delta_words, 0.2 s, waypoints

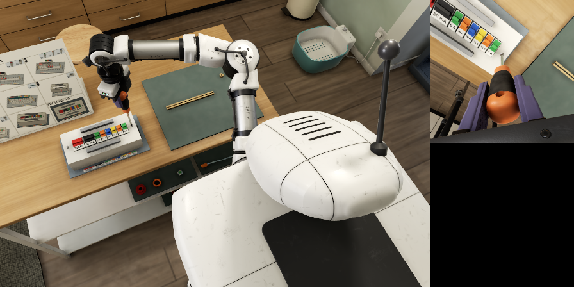R -237 875 579, 3 100 0, 27 0 96, 31. Base. Camera 1118, 7 89 44, 100 -8 0

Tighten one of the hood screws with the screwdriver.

R right 2 down 3 away 3 cw 31 close 10 B500500500
